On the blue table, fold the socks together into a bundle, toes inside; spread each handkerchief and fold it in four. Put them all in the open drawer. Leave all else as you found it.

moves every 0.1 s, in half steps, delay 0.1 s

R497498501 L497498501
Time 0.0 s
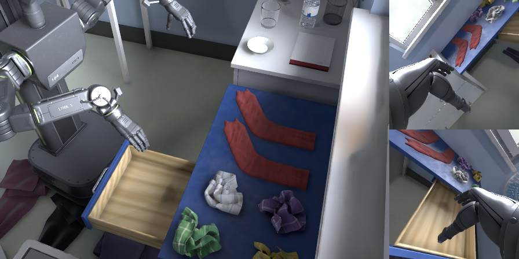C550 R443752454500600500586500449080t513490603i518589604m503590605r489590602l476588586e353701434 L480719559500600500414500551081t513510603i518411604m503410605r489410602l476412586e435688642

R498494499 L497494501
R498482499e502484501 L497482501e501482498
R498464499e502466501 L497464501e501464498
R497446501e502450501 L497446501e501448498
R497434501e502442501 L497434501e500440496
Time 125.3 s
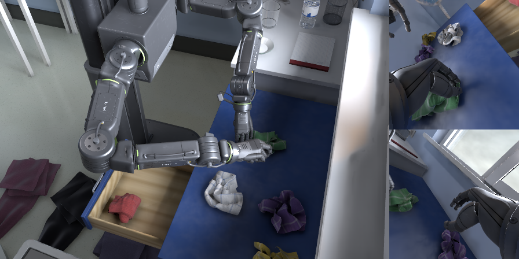C550 R542738424545588513585453524036t513515604i520563605m505564605r492534555l482533550e430701406 L532773469500600500499500600007t512474605i518455606m503454605r489458602l476456592e545697558

Lt500495499i500506498m500506500
L500502504m500506500
Lt501489497i499503499m500502499
L500504504t502480494i498507497m501503497
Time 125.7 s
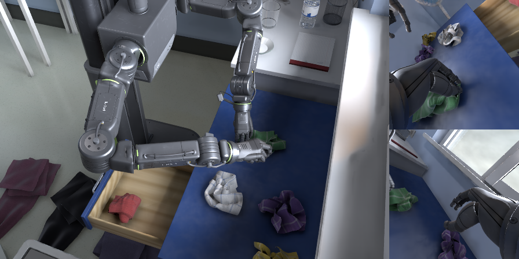C550 R542738424545588513585453523036t513515604i520563605m505564605r492534555l482533550e430701406 L532773468500600500499500600003t512474606i519458606m503458606r489461602l477460592e545697558

Lt502473490i498511495m501505496
Lt502473489i499513494
hold
L500502504
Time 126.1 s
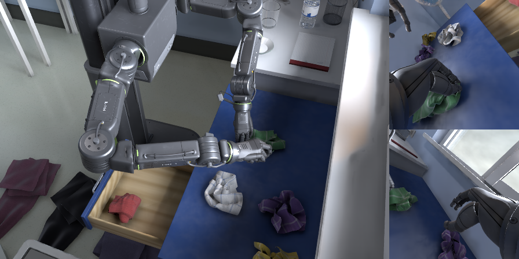C550 R543738424545588513585453524036t513515604i520563605m505564605r492534555l482533550e430701406 L533773469500600500499500600000t513469605i516457606m503458605r489462602l477460592e545697559

hold
L499502506
hold
L499504506
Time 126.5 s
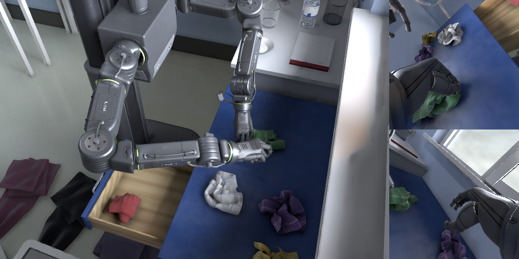C550 R543738424545588513585453523036t513515604i520563605m505564605r492534555l482533550e430701406 L533773469500600500499500600000t513469605i514456606m504458605r489461602l477460592e545697559

hold
hold
L499504506
hold
hold
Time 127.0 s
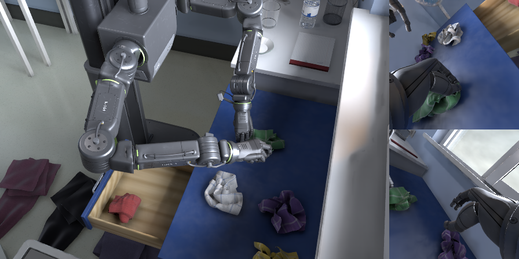C550 R542738424545588513585453523036t513515604i520563605m505564605r492534555l482533550e430701406 L533773469500600500499500600000t513468605i514456606m504458605r489461602l477460592e545697559

hold
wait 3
L500494504498496499500
L500486504497494501500
L500472504496492500500
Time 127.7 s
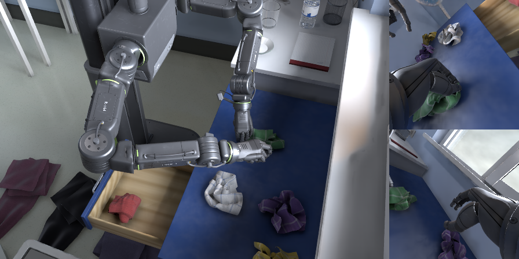C550 R543738424545588513585453523036t513515604i520563605m505564605r492534555l482533550e430701406 L533773470500600500498500600000t513468605i514456606m504458605r489461602l477460592e545697560

L499462506493490500500
L500456507491488499500
L500454507491488499500
L500454507494488499500
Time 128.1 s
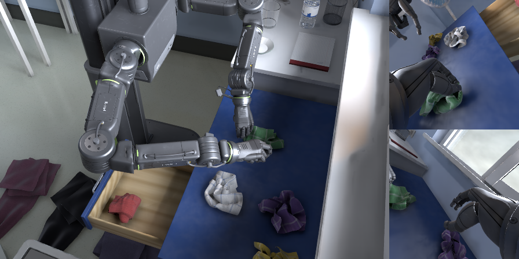C550 R543738424545588513585453523036t513515604i520563605m505564605r492534555l482533550e430701406 L533767470500600496493504600000t513468605i514456606m504458605r489461602l477460592e546696563

L499454506494488499500
L499462506494490499500
L500470504496492500500
L500482504
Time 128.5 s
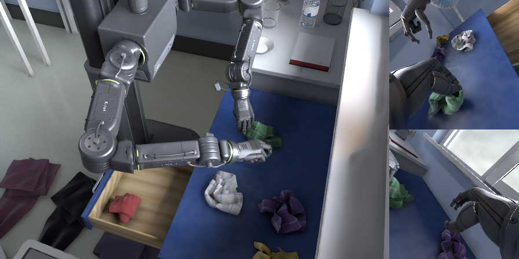C550 R543738424545588513585453523036t513515604i520563605m505564605r492534555l482533550e430701406 L533760471501600492486508599000t513468605i514456606m504458605r489461602l477460592e547694566

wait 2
L499498502
L499498502
hold
L502486504496498500500
